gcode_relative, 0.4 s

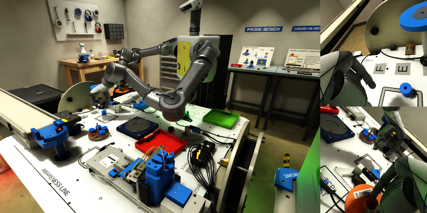R 531 -54 118, 0 -1 -100, 59 81 -1, 12, tips 15 31 134, 17 70 135, 7 48 68, -11 47 60. L 655 143 86, -4 -14 -99, -97 25 0, 24, tips 14 -23 134, 16 -79 135, 7 -47 80, -11 -44 71. Base. Camera 563 1048 450, -24 -88 -40, -97 26 0

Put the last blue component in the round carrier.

T1 G91 G1 X-0.1 Y-0.9 Z0.0 A0.0 B0.0 C0.0 S0.0
T2 G91 G1 X0.4 Y-51.2 Z-14.2 A6.9 B-1.9 C-5.6 S24.1
